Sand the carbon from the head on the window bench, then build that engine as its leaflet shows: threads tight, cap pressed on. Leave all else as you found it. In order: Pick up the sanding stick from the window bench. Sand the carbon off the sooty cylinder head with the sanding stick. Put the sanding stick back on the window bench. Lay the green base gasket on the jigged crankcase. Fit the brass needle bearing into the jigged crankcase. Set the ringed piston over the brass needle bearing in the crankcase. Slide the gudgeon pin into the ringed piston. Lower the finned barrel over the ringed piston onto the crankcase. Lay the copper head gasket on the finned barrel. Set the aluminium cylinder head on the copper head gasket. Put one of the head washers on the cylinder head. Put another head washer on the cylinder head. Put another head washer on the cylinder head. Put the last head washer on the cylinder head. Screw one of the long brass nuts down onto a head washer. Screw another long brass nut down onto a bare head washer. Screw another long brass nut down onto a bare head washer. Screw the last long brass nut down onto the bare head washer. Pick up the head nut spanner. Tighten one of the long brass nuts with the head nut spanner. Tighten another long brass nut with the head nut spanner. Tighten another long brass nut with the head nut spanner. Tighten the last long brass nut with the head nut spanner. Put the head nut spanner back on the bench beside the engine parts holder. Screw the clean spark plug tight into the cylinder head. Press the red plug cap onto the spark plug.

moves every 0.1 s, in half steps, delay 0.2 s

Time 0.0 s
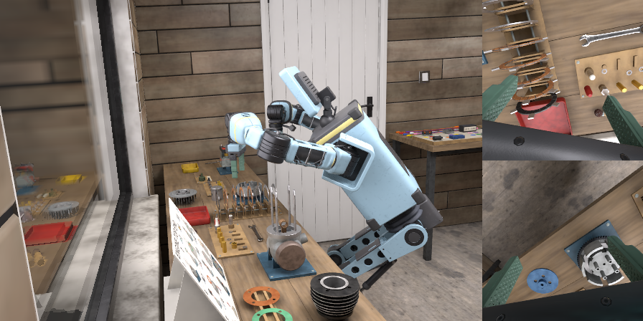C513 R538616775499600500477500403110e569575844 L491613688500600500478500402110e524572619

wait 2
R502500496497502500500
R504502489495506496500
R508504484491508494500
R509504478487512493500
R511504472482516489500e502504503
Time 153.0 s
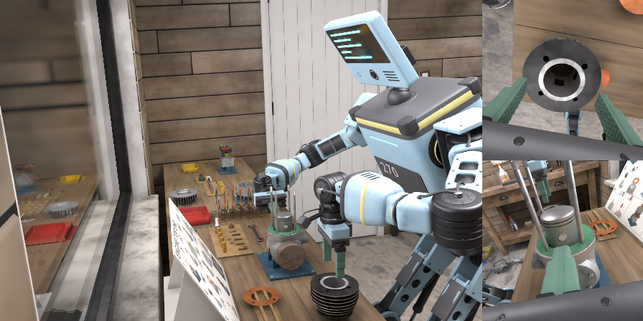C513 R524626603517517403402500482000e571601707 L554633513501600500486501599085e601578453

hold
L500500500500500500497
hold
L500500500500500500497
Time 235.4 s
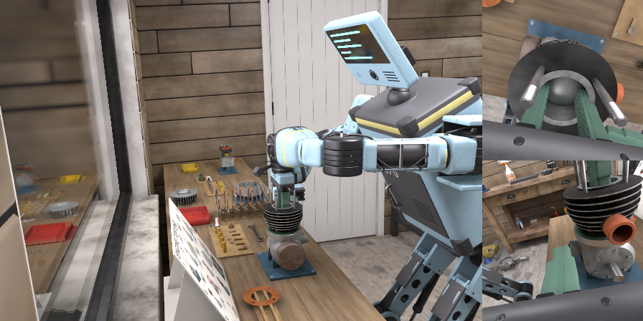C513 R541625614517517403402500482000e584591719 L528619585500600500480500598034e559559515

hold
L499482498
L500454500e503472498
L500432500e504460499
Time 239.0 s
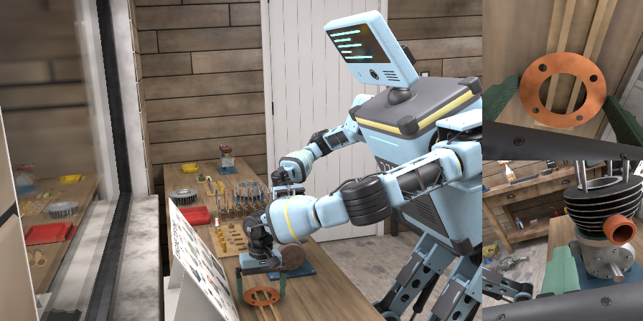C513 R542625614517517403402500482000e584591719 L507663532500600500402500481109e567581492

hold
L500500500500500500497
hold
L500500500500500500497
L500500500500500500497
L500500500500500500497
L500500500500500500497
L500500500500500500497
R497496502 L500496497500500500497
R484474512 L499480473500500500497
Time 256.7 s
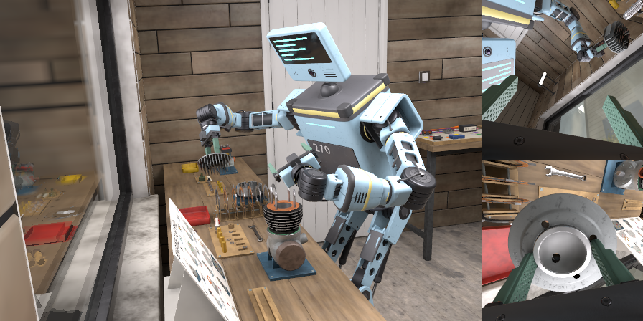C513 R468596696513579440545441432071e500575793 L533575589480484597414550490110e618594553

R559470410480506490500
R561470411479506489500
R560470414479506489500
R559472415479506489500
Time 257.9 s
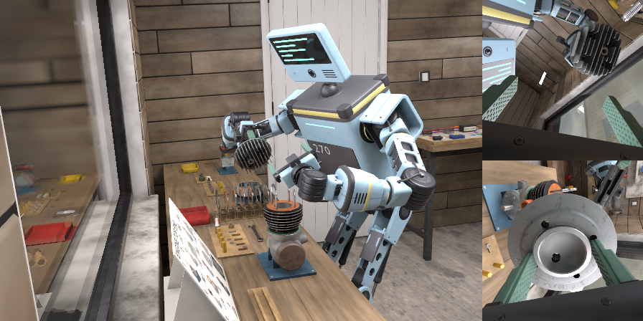C513 R508579639519542411518409462071e485591758 L533575589480484597414550490110e618595553

R557472416480502487500
R553470422480502487500
R546472432483502491500
R537476447485502494500
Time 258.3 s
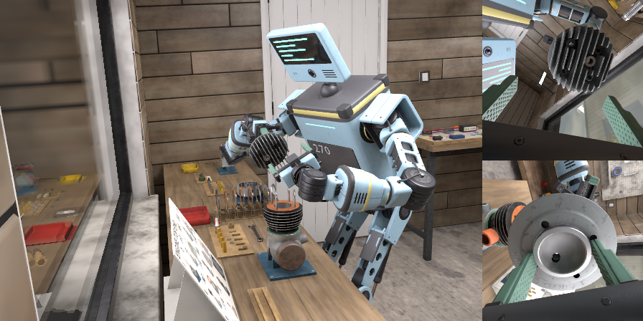C513 R521574620520527406509404474071e486599736 L533575589480484597414550490110e618594553

R523484465489502496500e515514461
R511492484 L501500502
hold
R498498501
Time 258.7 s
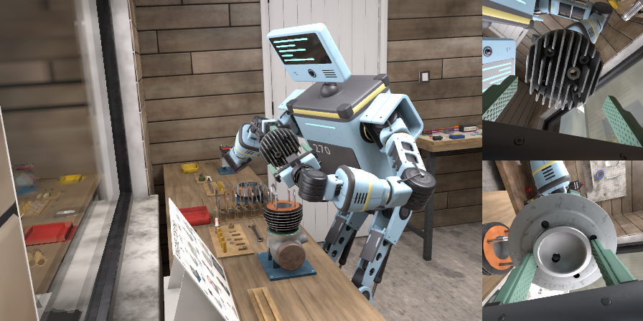C513 R528569610520518404504402483071e491604722 L533575589480484597414550490110e618594553

R498498501497500500500
hold
R500498500 L500500500
L498500511502500499500
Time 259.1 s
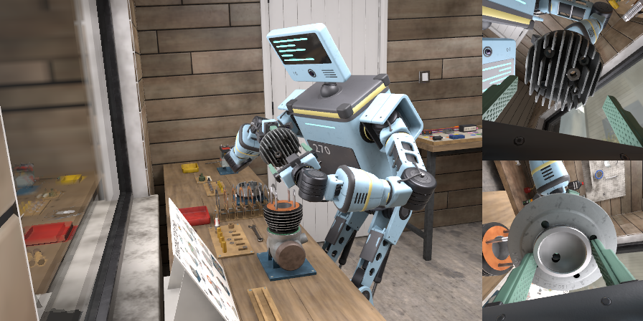C513 R528570610520518404504402483071e491604721 L533575589480484597414550490110e618594553

L494498535e493528513
L491496547502502499500e487540520
L494496542502502499500e486536518
L496494531502500499500e491526514
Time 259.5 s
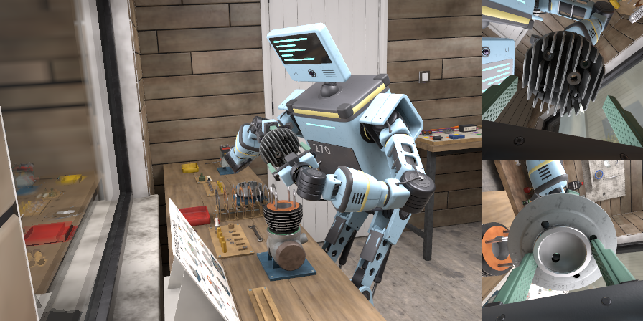C513 R528570610520517404504402483071e491604721 L532574594480483596414550491110e618597554

L495494526e493520513
L496496521e492514509
hold
hold
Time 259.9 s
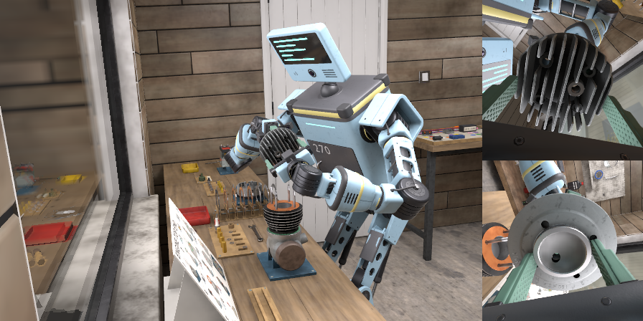C513 R528569610520517404504402483071e491604721 L531573601480483596414551491110e615603557

L500498500500500500460
L500500500500500500460
L500500500500500500460
L501500502500500500460
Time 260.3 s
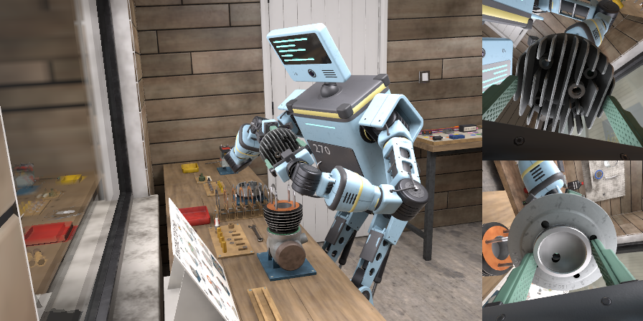C513 R528570610520517404504402483071e491604721 L531573601480483596415551491103e615604558

L501500502500500500490
L500500500500500500490
L500500500500500500490
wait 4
R500498500500500500513
hold
hold
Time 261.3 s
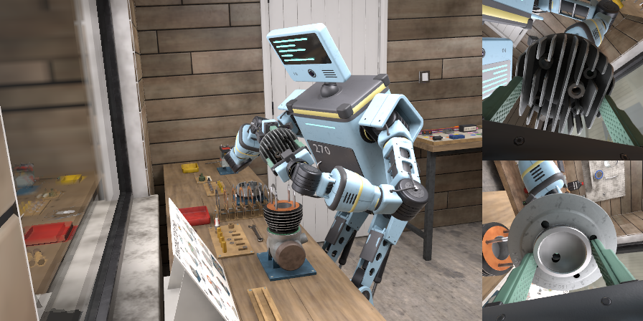C513 R528570610520518404504402483071e491604721 L531573601480483596415551491098e615604558

hold
hold
hold
R498500511
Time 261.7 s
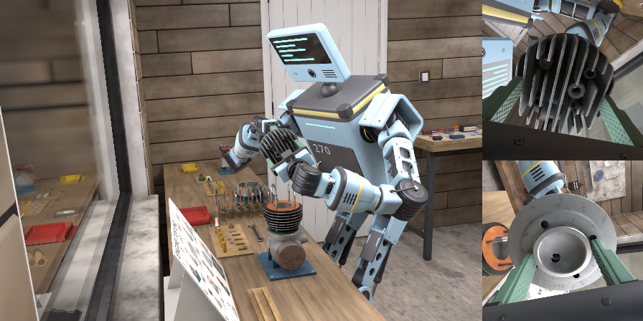C513 R528569610520517404504402483079e491604721 L531574601480483596415551491098e615604558

R494496532
R484494545
R471492545
R451492532 L501498494492500493500e499492496
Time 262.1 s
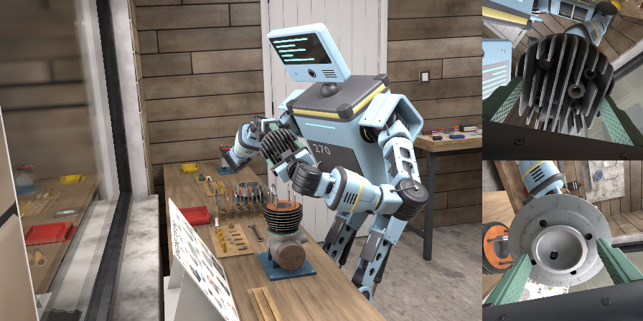C513 R527569613520517404504402483084e490604724 L531574601480483597415551491098e615604558

R429492516 L505500481473500475500e501468484
R419492506 L509502468458498462500
R420494503 L509502463453496455500
R432496504 L510502460453492455500
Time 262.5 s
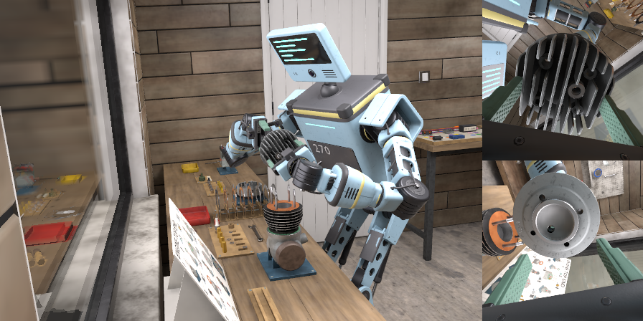C513 R517567620520518404504402483084e487600735 L531574600479495598419557486098e615601556

R447494503 L510500460452490456500
R467496503 L511500459452486456500
R486500501 L512500456451482459500e493426485
L510502454451480462500e494430489
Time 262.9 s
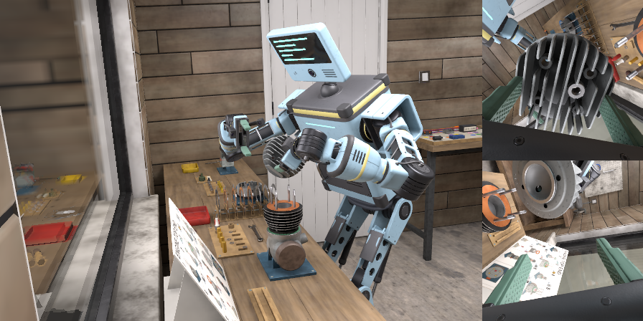C513 R502565621521517404504402483084e485596740 L533575591480539590444571457098e614584550

L512502453451476465500
L512504453450474468500
L512508453450472470500
L510512454447468473500e496452501
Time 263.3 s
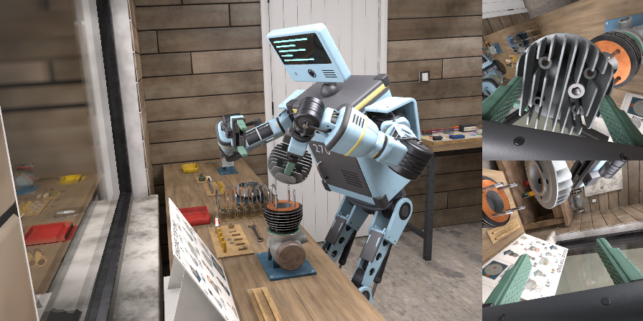C513 R500565621520517404504402483084e485596740 L536576580485576564474559424098e612569548

L510514454446468476500e498444501
L510514457450470480500e504444502
Re498496504 L511514464456472486500e505448504
L508508474467480490500e502460503
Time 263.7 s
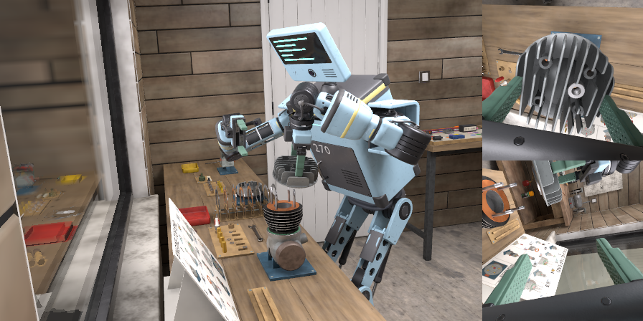C513 R500565621520517404504402483084e485596740 L538579569494597524505524403098e611559548

L504502489486490495500e500480503
hold
L500496500500500500500
hold
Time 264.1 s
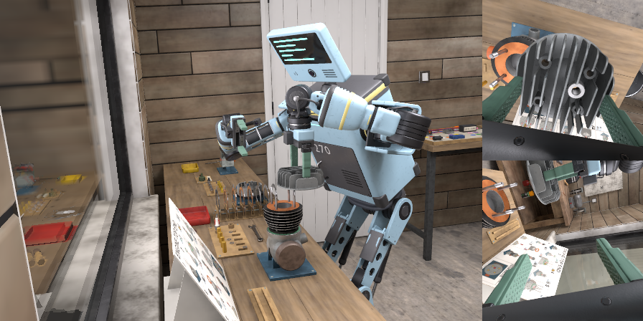C513 R500566621520518404504402483084e485596740 L540582564500600500521500402098e611551548

L496498511
L483500531500502500500
L475502547
L471502555
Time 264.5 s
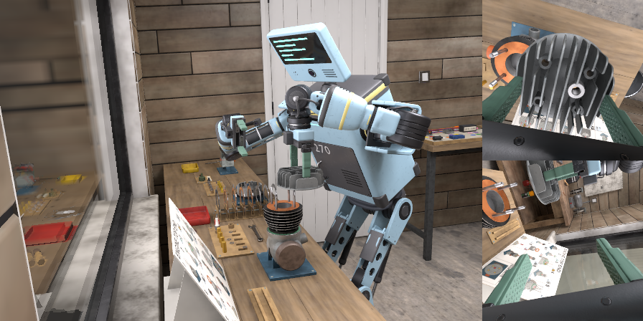C513 R500566621520517404504402483084e485595741 L540582564500600500521500402098e611551548

L471502555502500499500
L473502553
L474504552e463492513
L476506548503502500500e467494513
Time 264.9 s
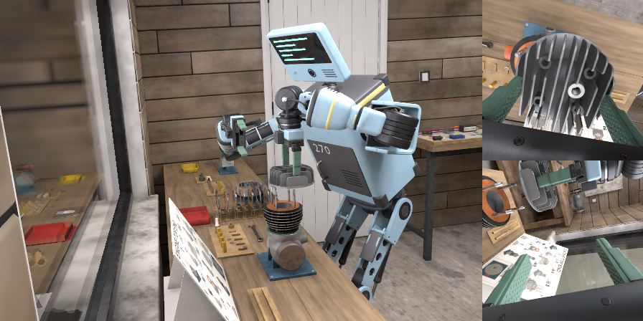C513 R500565621520517404504402483084e485595741 L534583575501600500520500402098e602550551

L482510536e473502511
L491518517e488504504
L496518505
R500502500 L501512502
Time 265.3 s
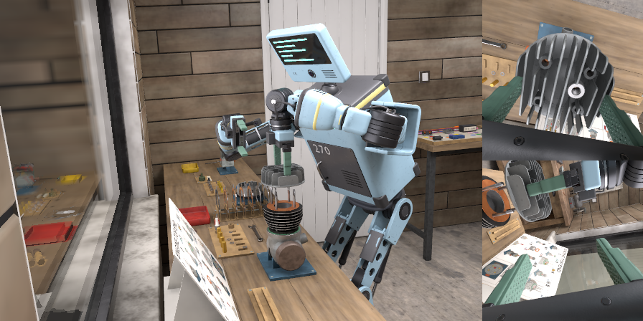C513 R500565621520517404504402483084e485596740 L528586585501600501520501402098e595550553

hold
hold
hold
L500502497
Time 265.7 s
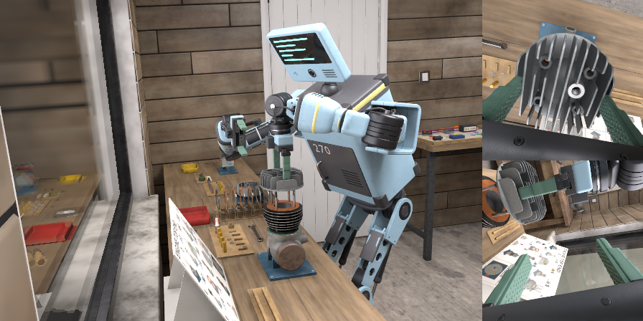C513 R500565621520517404504402483084e485595740 L528589586501600501520501402098e595551553

L500508497
L502510499
L502506499
hold
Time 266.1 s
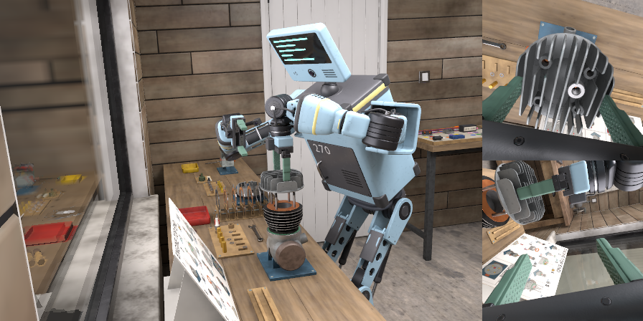C513 R500565621520517404504402483084e485595740 L528590586501600501520501402098e595552553

L501498502
hold
hold
L500512500
L500526500
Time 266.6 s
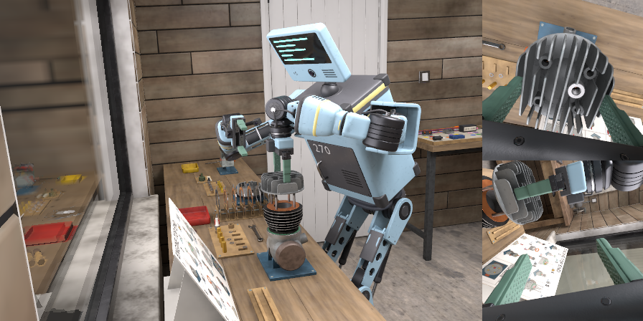C513 R500565621520517404504402483084e485595740 L528591586501600501520501402098e596552553

L500532500
L500530500
L500532500
L500530500
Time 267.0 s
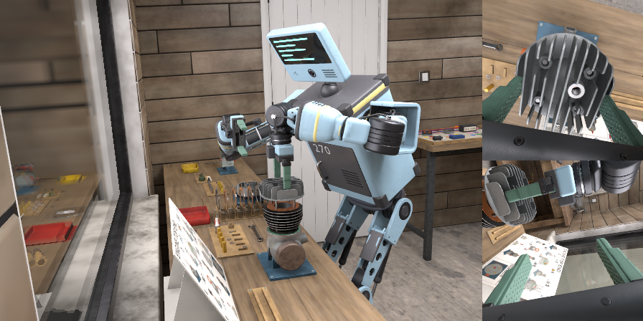C513 R500565621520517404504402483084e485595740 L528597586501600501520501402098e596555552

L500520500
L500512500
L500504500497498500500
hold
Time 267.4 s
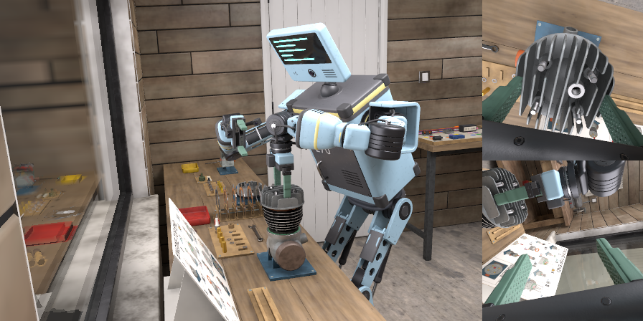C513 R500565621520517404504402483084e485595740 L528603586501600502520501402098e596558552

L500502500500500500500
hold
L500498500
hold
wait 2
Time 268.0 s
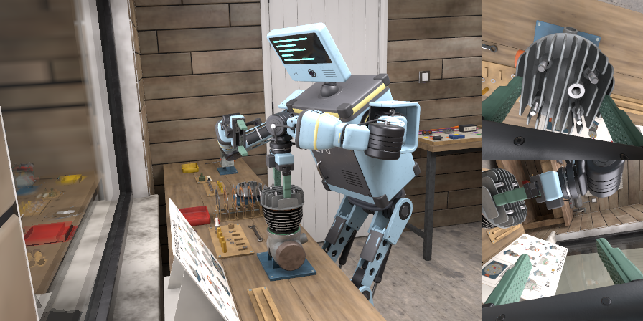C513 R500565621520517404504402483084e485596740 L528603586501600501520501402098e596558552

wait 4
L500496500500500500513
L500500500
hold
hold
hold
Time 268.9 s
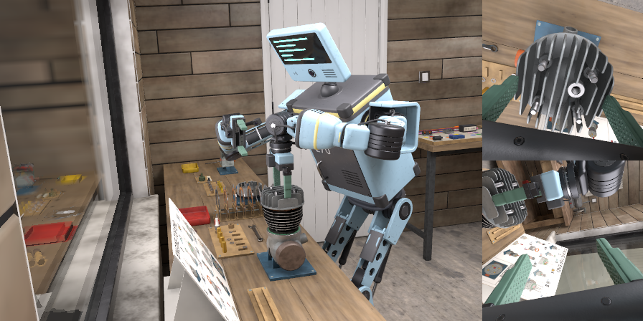C513 R500565621520517404504402483084e485595740 L528603586501600501520501402110e596558552

L500484500
L503458500
L521454511
L552468528
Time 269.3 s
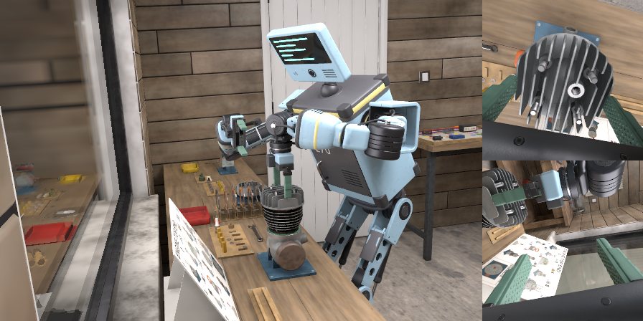C513 R500565621520517404504402483084e485595740 L528602586501600501520501402110e596558552

L575480539
L583490543e547488486
L573494540e542488488
L558496534e528494494
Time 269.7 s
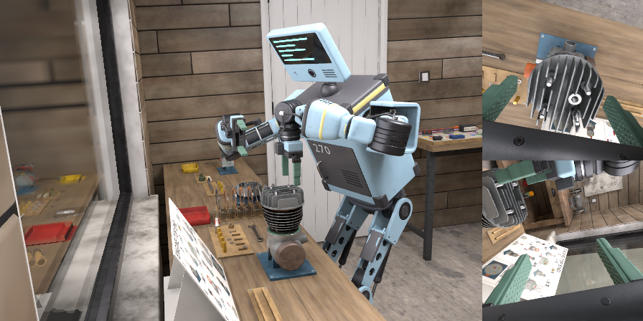C513 R500565621520517404504402483084e485595740 L538594591501600500520500402110e601555550

L537500519e513502497
hold
L503502500
hold
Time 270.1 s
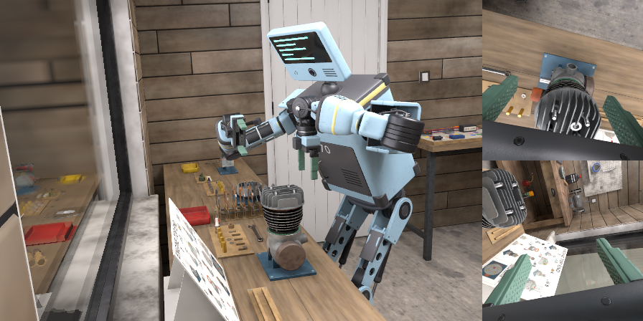C513 R500565621520517404504401483084e485595741 L551593598500600500520500402110e608553549

hold
B500501500
B500504500
B500508500
B500512501
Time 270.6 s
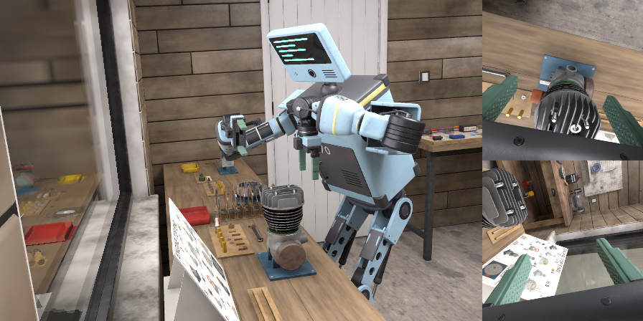C513 R500565621520517404504402483084e485596740 L551593598501600501520500402110e608554549

B500515501
B500519501
B500522501
B500525501
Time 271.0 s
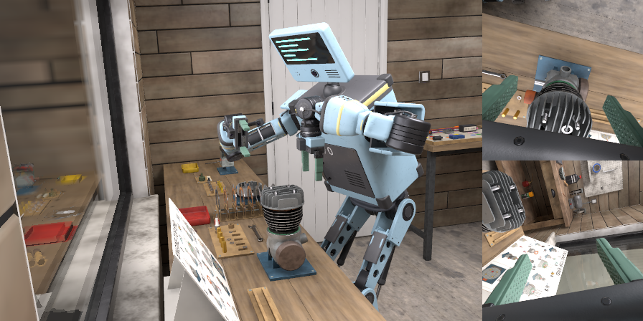C513 R503565616521517404504402483084e487596736 L554593594501600501520500402110e610554544

B500528501
B500530501
B500533501
B500535501
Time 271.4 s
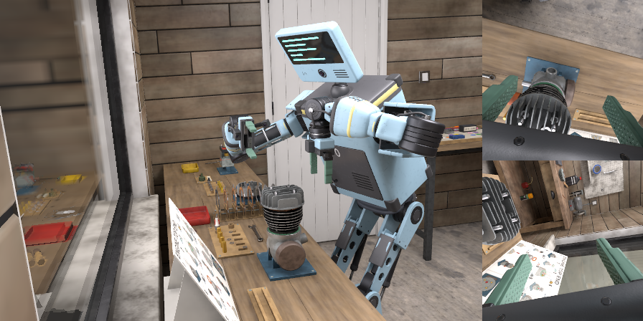C513 R508565607521517404504402483084e492596726 L559593584501600501521500402110e616554535

B500536502
B500536502
B500537501
B500538501
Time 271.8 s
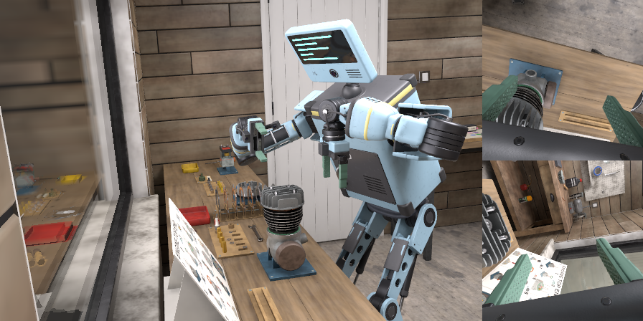C513 R517565593521517404504402483084e500596713 L568593571501600501521500402110e625554522

B500538502
B500537502
B500536501
B500535501
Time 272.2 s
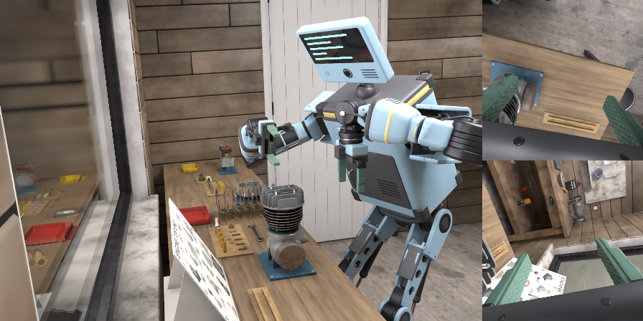C513 R526565578522517404504402483084e509596698 L577593556501600501521500402110e634554508

B500534502
B500532502
B500529501
B500526501
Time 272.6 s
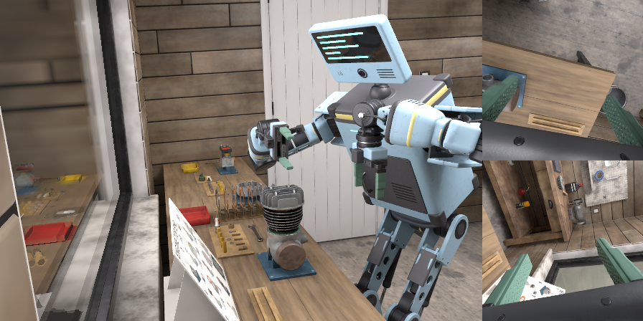C513 R534565565522517404504402483084e517596684 L585593543501600501522500402110e643554495

B500523501
B500520501
B500517500
B500514500
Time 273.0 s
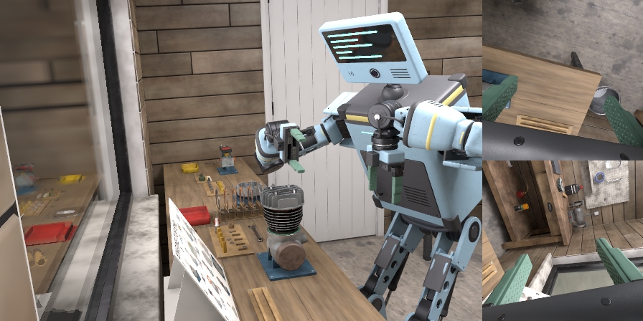C513 R541565554523517404504402483084e523596673 L592593532501600501522501403110e650554484

B500510500
B500505501
B500502500
hold
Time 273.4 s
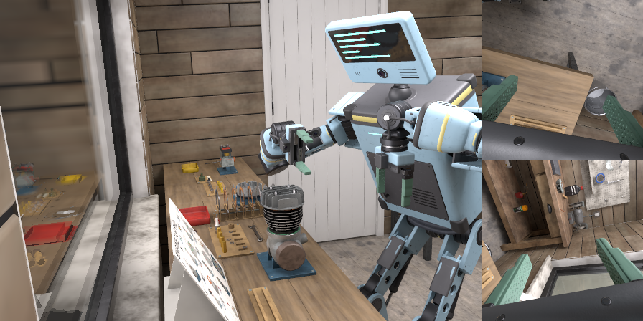C513 R544565549523518404504402483084e526596668 L596593527501600501522501403110e653554479

hold
hold
R475518519509496516460
R446536538519492531460
